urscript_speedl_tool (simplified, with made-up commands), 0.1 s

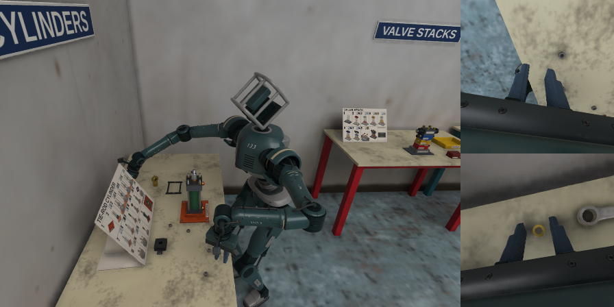R -595 945 1273, -52 85 -6, -11 0 99, 36. L 8 814 662, 1 100 0, -91 0 41, 25. Base. Camera 967, 2 48 88, 100 -5 0

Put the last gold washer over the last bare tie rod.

right: speedl(in_tool([-0.012, -0.005, 0.009, 0.00, 0.00, 0.00]), a=5)
right: rq_move(172)
left: speedl(in_tool([0.000, 0.000, 0.000, 0.00, 0.00, 0.00]), a=5)
left: rq_move(197)
set_base([0.000, 0.000, 0.00])
